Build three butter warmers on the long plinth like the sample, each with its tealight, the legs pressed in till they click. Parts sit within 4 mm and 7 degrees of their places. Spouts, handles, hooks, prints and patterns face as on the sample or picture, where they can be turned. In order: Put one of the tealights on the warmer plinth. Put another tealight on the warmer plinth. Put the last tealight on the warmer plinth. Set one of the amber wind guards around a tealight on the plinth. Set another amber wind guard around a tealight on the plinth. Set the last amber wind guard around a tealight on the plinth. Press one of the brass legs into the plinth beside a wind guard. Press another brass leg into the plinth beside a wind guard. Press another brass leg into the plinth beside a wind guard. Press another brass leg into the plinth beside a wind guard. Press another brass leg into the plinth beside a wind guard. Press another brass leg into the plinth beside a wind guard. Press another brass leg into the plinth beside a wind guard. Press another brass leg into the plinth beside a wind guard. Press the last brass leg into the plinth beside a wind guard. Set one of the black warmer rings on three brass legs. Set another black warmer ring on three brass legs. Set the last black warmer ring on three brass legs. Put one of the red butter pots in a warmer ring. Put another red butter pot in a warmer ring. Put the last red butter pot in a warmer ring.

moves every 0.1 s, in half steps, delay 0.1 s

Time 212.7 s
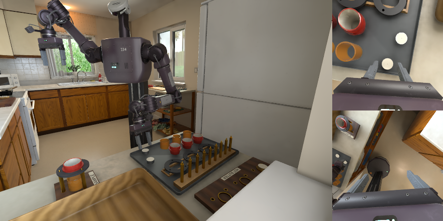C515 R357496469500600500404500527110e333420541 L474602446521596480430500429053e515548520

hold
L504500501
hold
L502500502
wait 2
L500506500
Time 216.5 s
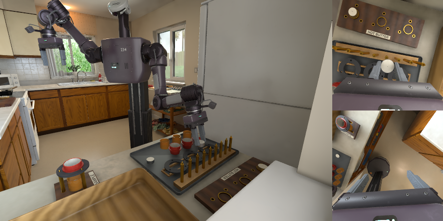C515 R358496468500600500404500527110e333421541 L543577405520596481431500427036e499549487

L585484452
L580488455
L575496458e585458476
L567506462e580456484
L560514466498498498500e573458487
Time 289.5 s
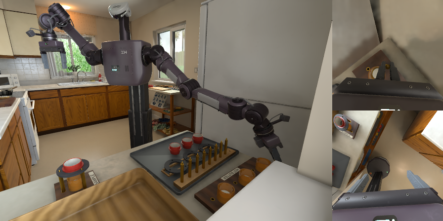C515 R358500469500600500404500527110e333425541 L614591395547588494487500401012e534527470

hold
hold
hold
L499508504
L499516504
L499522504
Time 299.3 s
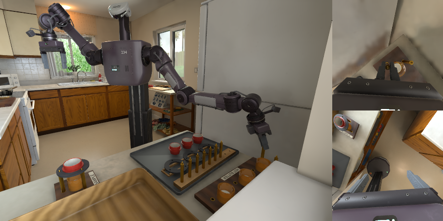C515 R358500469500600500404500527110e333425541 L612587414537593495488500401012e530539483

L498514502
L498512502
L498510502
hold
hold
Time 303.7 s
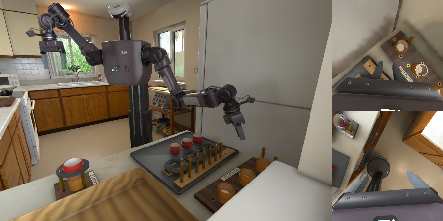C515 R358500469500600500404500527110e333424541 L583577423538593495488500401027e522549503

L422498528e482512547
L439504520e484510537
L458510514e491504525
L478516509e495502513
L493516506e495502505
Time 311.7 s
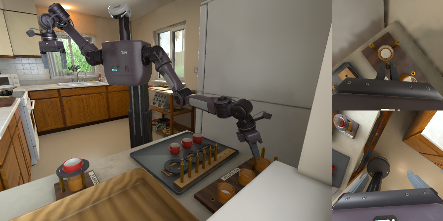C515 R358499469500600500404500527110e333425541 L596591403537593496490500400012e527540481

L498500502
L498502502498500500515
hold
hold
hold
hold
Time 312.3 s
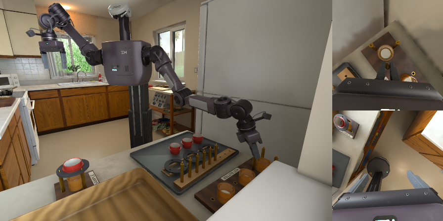C515 R358500469500600500404500527110e333425541 L596591403537593496490499400012e526541481

hold
L498496502500500500495
L498488502
L498474502
L499460504
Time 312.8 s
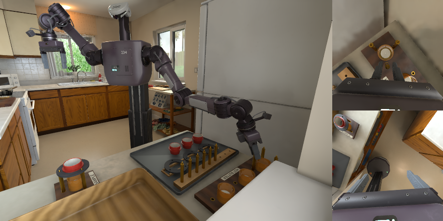C515 R358500469500600500404500527110e333425541 L596590403537593496490499401027e527541481

L501452504
L500460502
L498472502
L498486502
hold
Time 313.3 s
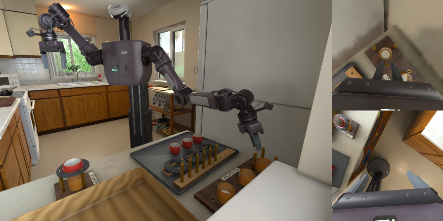C515 R358500469500600500404500527110e333425541 L597580403537593495490499401022e528540481

hold
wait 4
L498504502
L498512502
L498520502502500500500
L498524502502500500478
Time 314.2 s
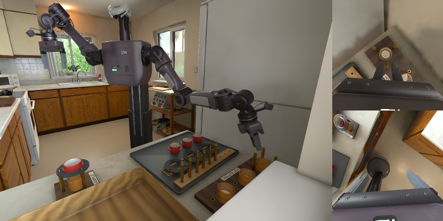C515 R358500469500600500404500527110e333425541 L597583403537593496490500400022e528540481

L498518500
L496512501
hold
hold
L499500504
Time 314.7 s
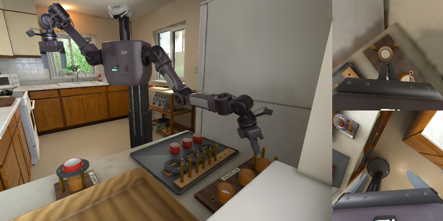C515 R358500469500600500404500527110e333425541 L597586403537593497490500400005e527540481

hold
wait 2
L498506502
L498512502
L498520502
L501528504
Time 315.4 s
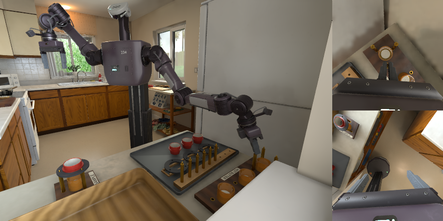C515 R357500469500600500404500527110e333425541 L596587403538592496490500400005e527540481

L501534504
L499538504
L499538504
hold
hold
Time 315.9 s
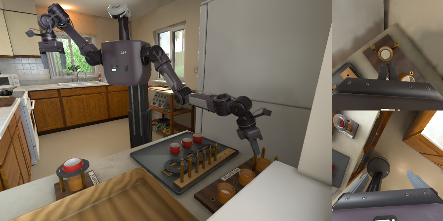C515 R357500469500600500404500527110e333425541 L597587403539592496490499400005e527540480

hold
L499522504
L499512504
L499504504
L497496505
L497494503
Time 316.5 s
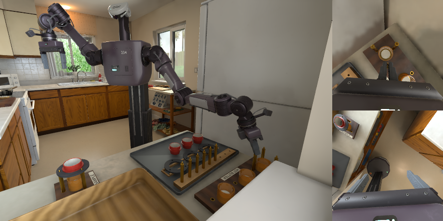C515 R358500468500600500404500527110e333425541 L597587403538593497490500400005e527540481

hold
hold
hold
L497496503
L498498502498500500517
hold
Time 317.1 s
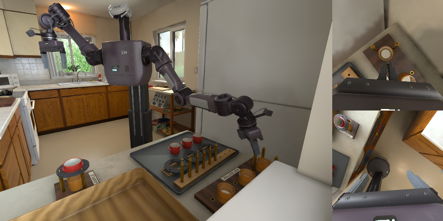C515 R358499469500600500404500527110e333425541 L597587403537593497490500400005e527540481

hold
hold
hold
L498498502
L498496502
L498486502
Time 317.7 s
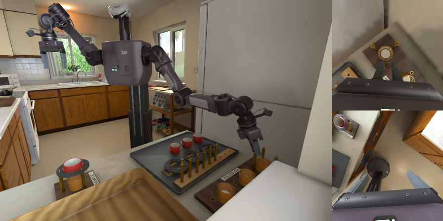C515 R358500469500600500404500527110e333425541 L596587403537593496490500400022e527540481

L495476505500502498500
L478470513499508496500
L462470521499516494506
L447474529496526493500
L439480530496532491500
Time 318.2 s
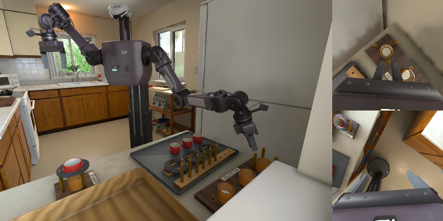C515 R358500468500600500404500527110e333425541 L592582405539592493484499401022e526543487

L439484530495534489500
L443486528493534487500
L443490528493536487500
L443490528495536489500
L441492528495534489500
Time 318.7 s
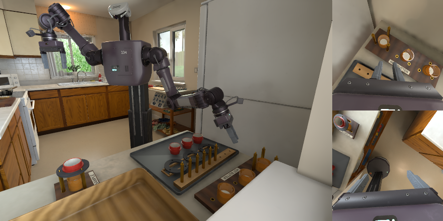C515 R358500469500600500404500527110e333425541 L574577413544586472449498414028e512554510

L441494528495530489500
L447502527496524493500
L458508522497518495500
L474516512499510496500
L491518504
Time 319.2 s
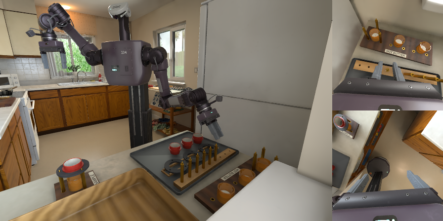C515 R357500469500600500404500527110e333425541 L561577420542581459431500428028e502555522

L500512502
hold
hold
hold
hold
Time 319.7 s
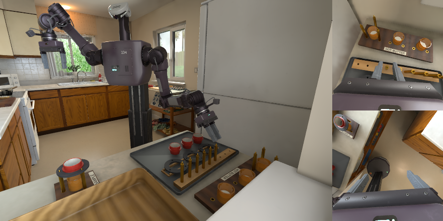C515 R358500469500600500404500527110e333425541 L560580420542581459430500429028e503555524

hold
hold
L502500502
hold
hold
hold
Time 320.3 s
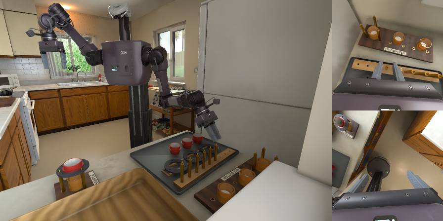C515 R358500469500600500404500527110e333425541 L560580420542581459430500429028e503555524

L498508502e505498505
L500520502e506496507
L500534502e506496509
L500540502500502500472e506498509
L500534502
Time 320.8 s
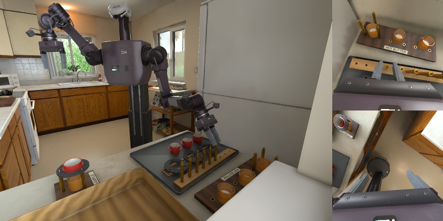C515 R358500469500600500404500527110e333425541 L560587420542581459430500429028e504554526

L500520502
L500508502
hold
hold
hold
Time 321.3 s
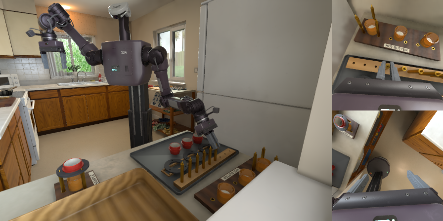C515 R358500469500600500404500527110e333425541 L560590420542581459430500429012e504554526

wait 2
L498488502
L500474500
L506464490498504500500
L514460478498510500500
L524458460500518500500
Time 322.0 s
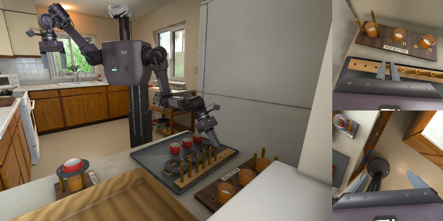C515 R358500469500600500404500527110e333425541 L561585418541581457428500431012e502556521

L533458445502528500500
L534462441500534498500
L531466446500536498500
L527468449500536500500
L526468451500536500500
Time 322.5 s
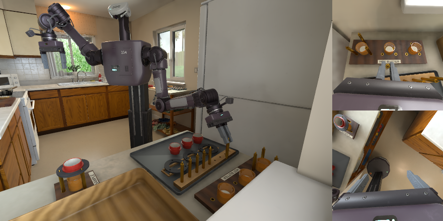C515 R358500468500600500404500527110e333425541 L569575403527581448411501455012e498554492

L526472453498536498500
L526474453500534498500
L528478451500534500500
L528484453500536500500
L526492453500534500500
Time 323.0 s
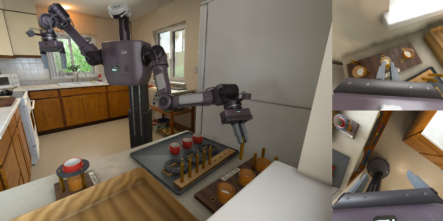C515 R358500469500600500404500527110e333425541 L576569390510581442401501484012e506546474

L525500457500528498500
L520510463500522498500
L516520470500518500500
L513534476500512500500
L511546483500508498500
